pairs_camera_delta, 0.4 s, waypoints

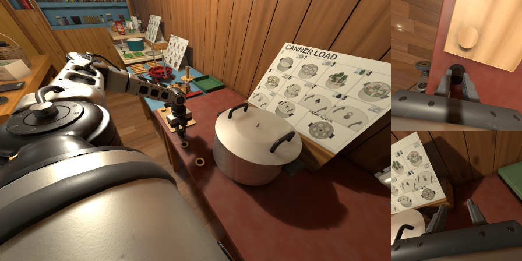R 414 101 250, 70 -1 71, 52 69 -50, 46. L -77 8 691, 0 71 70, 82 -40 41, 24. Base. Head 49 45. Camera 519, 0 -71 -70

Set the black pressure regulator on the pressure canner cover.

L: position x=+15 y=-100 z=-107 rotation rx=+0.2 ry=+1.4 rz=+1.3 grip=-6 | base forward=+0 left=+0 turn_left=+0.0
